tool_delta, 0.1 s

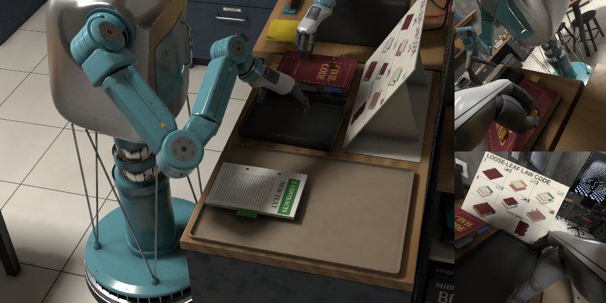R 83 1040 1469, 11 94 31, 94 0 -33, 96, tips 15 -12 123, 21 106 124, 4 106 125. L 176 1097 1806, 0 100 1, 61 -1 79, 10, tips 14 -35 123, 24 -60 124, 7 -60 125. Base. Camera 1143, -3 63 78, 100 5 0

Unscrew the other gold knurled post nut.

R500500500500500500500 L501499499501500444490t502488496i499504498m500505498 B500500500
